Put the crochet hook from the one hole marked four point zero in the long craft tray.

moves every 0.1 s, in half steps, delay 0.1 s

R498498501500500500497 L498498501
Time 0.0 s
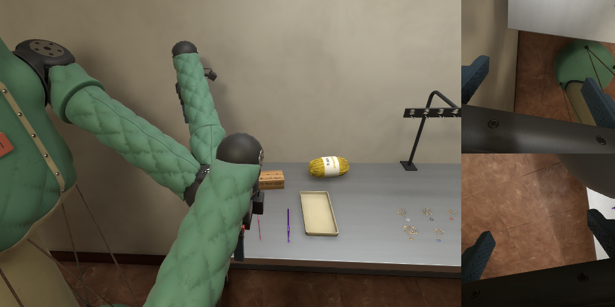C534 R500636365500600500518500598110e451600251 L459624501500600500482500402110e477618389

R506498502501502502500
R520500503504504507493 L498498501
R538504504507508512500
R554508507510512517493
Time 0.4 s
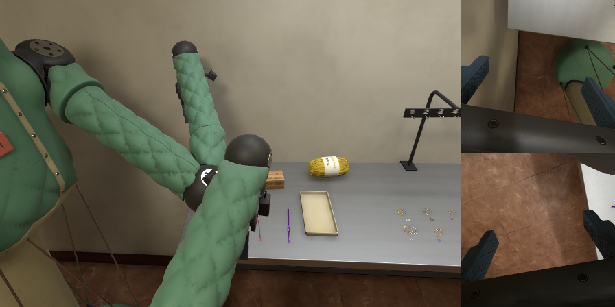C534 R506637365492600504523497597095e452601253 L459624501500600500482500402110e477618389

R566510508513514522500 L504488501499500496500e506474485
R573510507516516525493 L515472498498500491500e520432481
R570510515516516525500 L528450495496500484500e529414479
R562510525516516523495 L539434494496500478500e526422488
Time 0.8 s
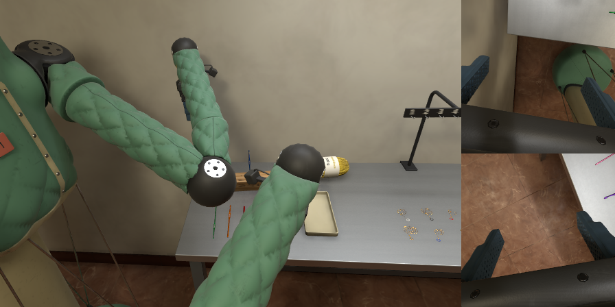C534 R522640368475595517535492593083e456604260 L464617500509600498482500402110e482607387

R552512545516516523500 L545418494495500474500
R539510563516516525496 L546406492493500471500e526406495
R522510579515516523500 L541402493494500469500e523386485
R507512595513516522497 L539396494494500467500e517368482
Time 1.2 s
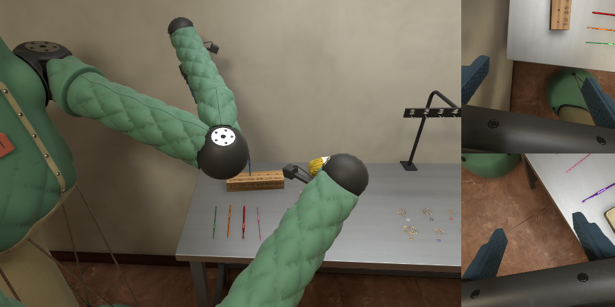C534 R530643383460586532548490587076e462610275 L474597498530595495482500402110e489585388

R492510604511514520500 L531394494494500469500e509366482
R484508605512512518496 L524392494494500469500e502368486
R482508605512512516500 L520390495494500469500e493370488
R483508601512512516497 L513394497494500469500e485372486
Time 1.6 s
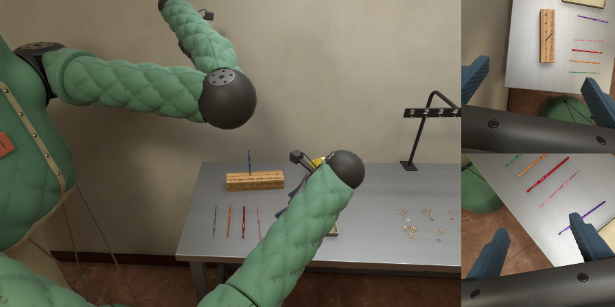C534 R527646406452577543557491581069e465617291 L480574497551585491482500402110e491553388

R482506603512510518500 L509396496495500472500e472364482
R483508601512510518497 L503408497494500476500e459358476
R485506600510512515500 L499430498497500481500e454380479
R483508601510512515496 L496448499497500487500e465422484
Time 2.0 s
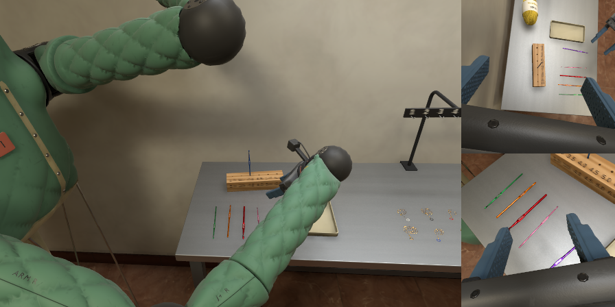C534 R523648429446566552565493576062e466624307 L481557497566575488482500402110e484521386

R483506599512512518500 L497470497500500494500e481476485
R485510602512512518497 Le492504485
R485510602512512518500 L501496498
R485506602512512518500
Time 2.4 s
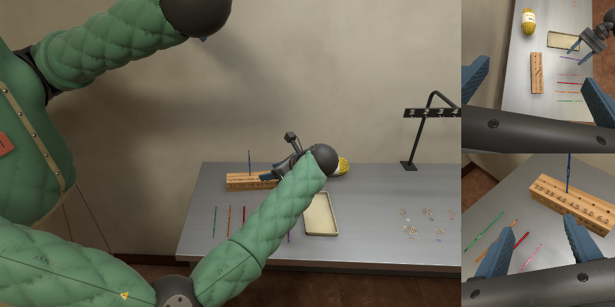C534 R520651452442553562572497569059e464629324 L482554497567574488482500402110e482516386

R485504593510512515500
R487502579509510513496 L492496498
R488502559508508508500
R491500541505506505500
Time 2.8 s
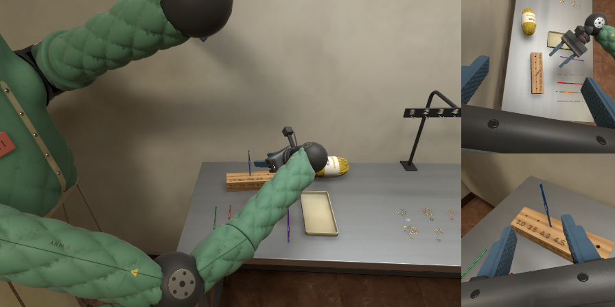C534 R518652468442544569576499564055e462633338 L481554497567574488482500402110e482516386

R494498521503504503500
hold
R498498499500500500500
hold
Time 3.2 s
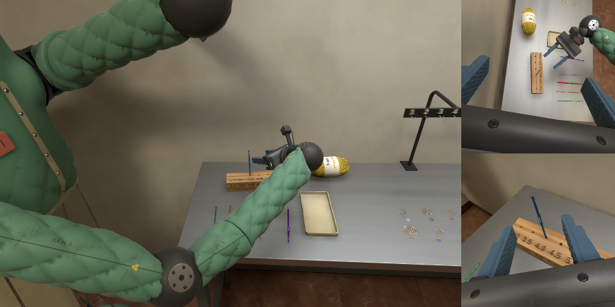C534 R517652470442542570577500564055e461633340 L481554497567574488482500402110e481516385

hold
hold
hold
R495494495 L495494496
R495492495 L493492496
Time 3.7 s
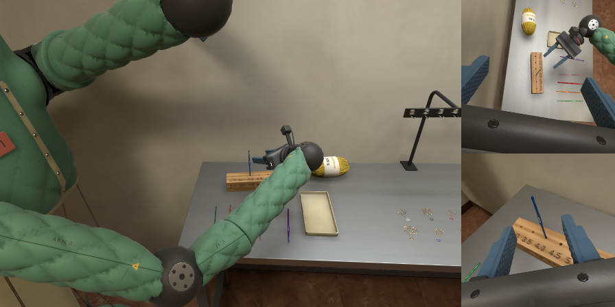C534 R517652470442543570577500564055e461633340 L481554497567574488482500402110e481516385

hold
hold
hold
R493512504505500504496
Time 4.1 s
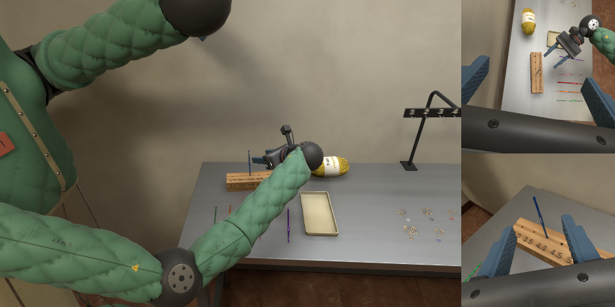C534 R517652470442542570577500564055e461633339 L481554497567574488482500402110e481515385

R487528511512500509488
R483542516517500513500
R483550518519500515492
R480554521519500515500
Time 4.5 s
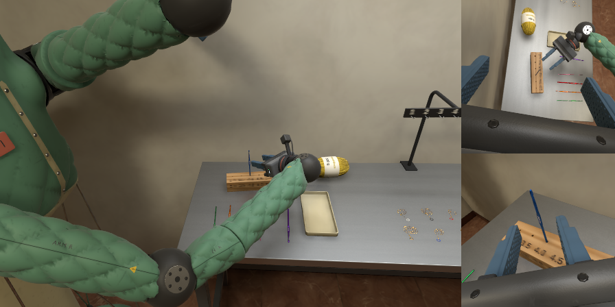C534 R514663474438527574577500564035e456641345 L481554497567574488482500402110e481515385

R480546521517502513494
R477530523512502509500
R477512523505500504495
R477504523
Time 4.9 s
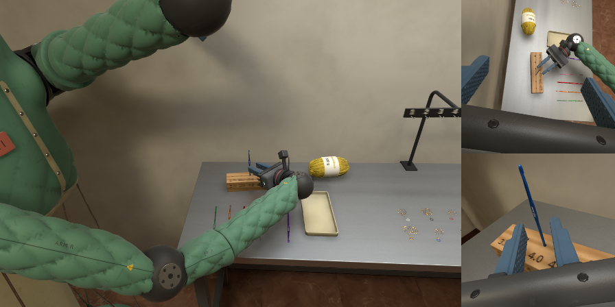C534 R510669479437517576577500564024e451646352 L481554497567574488482500402110e481515385

R478500519500500500500
R487496511
hold
hold
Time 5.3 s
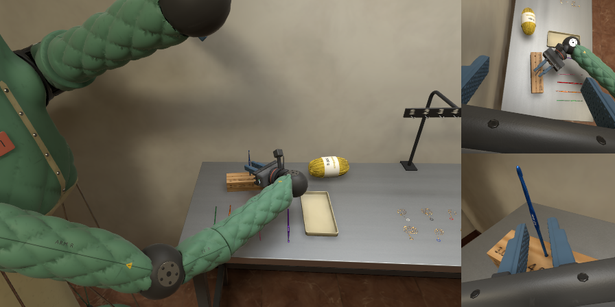C534 R508669481437517576577500563024e449646353 L481554497567574488482500402110e481515385

R499496498500500500476
hold
hold
hold
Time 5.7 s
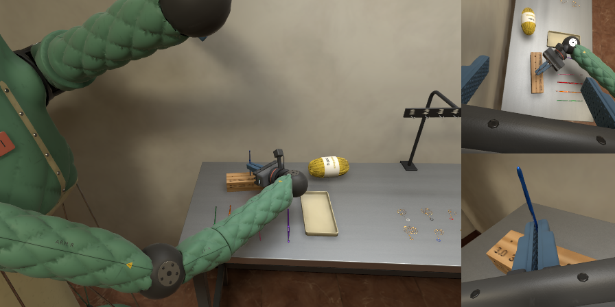C534 R508669481437517576577500564003e450646353 L481554497567574488482500402110e481515385

R499494498
R499484498
R496470499
R496460499
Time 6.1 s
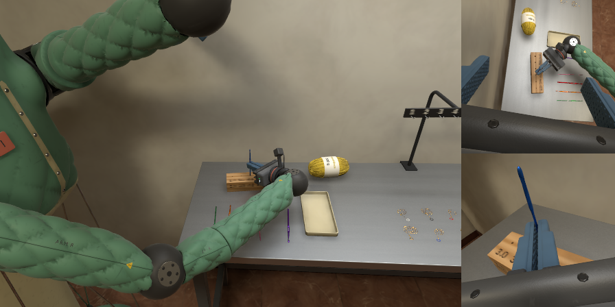C534 R508665481437517576577500563003e450646352 L481554497567574488482500402110e481515385

R497458497
R497454497
R498452499
R498460499
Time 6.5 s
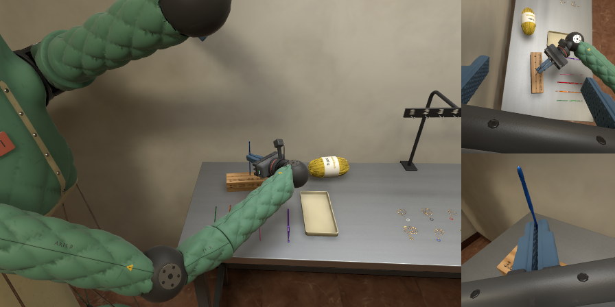C534 R508657481437518576577500563003e452645350 L481554497567574488482500402110e481515385

R497472497
R497484497
hold
hold
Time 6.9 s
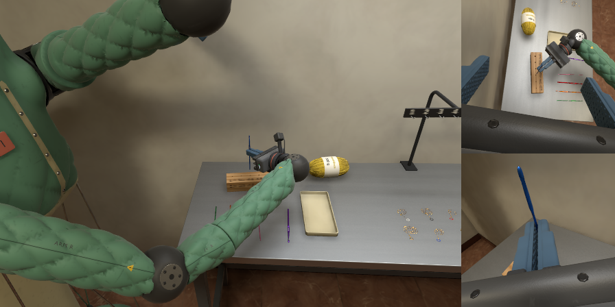C534 R508654481437517576577500563003e452644350 L481554497567574488482500402110e481515385

hold
R504498495494502498500
R513498489489504495500
R522498479481508493500
R527498476477510492500e523472484
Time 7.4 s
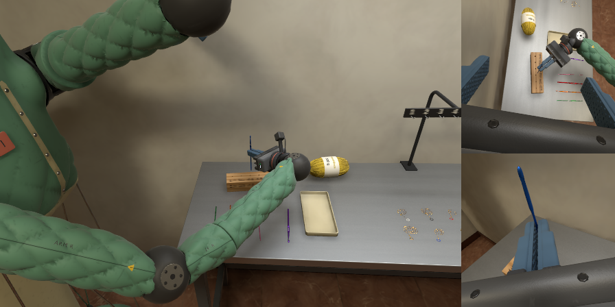C534 R510654480440523576579502562003e455641346 L481554497567574488482500402110e481515385

R533500472474510491500e527466485
R537500471470512490500
R537500471470512488500
R537500471470510488500
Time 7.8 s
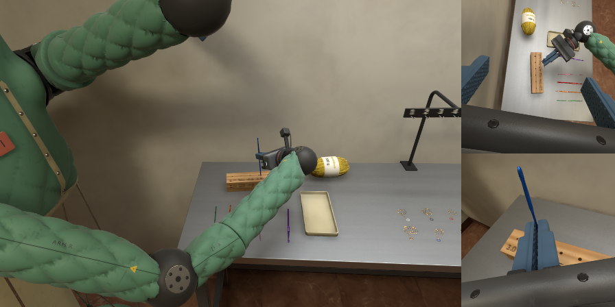C534 R518655474448543574584508554003e461634340 L481554497567574488482500402110e481515385

R541502466468512489500
R538502467468512489500
R538502467468512487500
R538506467468512487500
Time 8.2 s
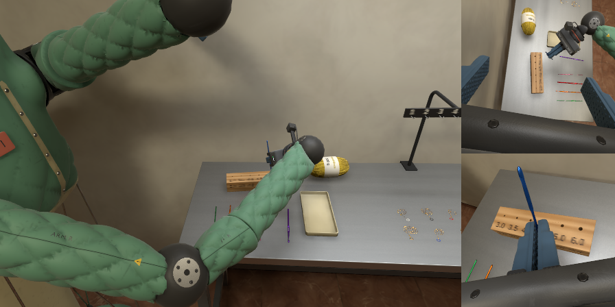C534 R528656467461566564590513542003e468623335 L481554497567574488482500402110e481515385

R536510466470512490500
R536512466470512490500
R539514465468512489500
R539516465468510489500
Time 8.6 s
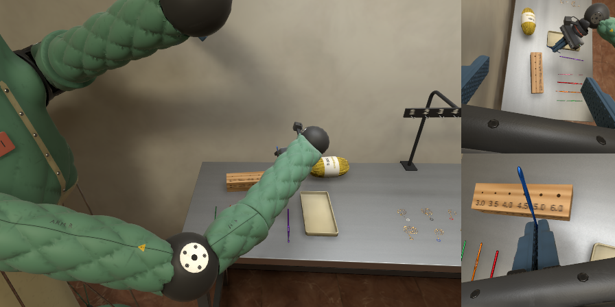C534 R536659461471581552594514532003e472613334 L481554497567574488482500402110e481515385

R539516465470510490500
R539518465470512488500
R537522464468512487500
R537524464468512487500
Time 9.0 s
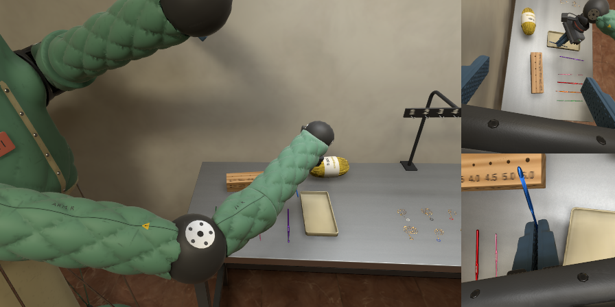C534 R545664453481592534597512521003e476605337 L481554497567574488482500402110e481515385

R539524465468512489500
R539526463468512489500
R537524464470512488500
R535524462470512488500
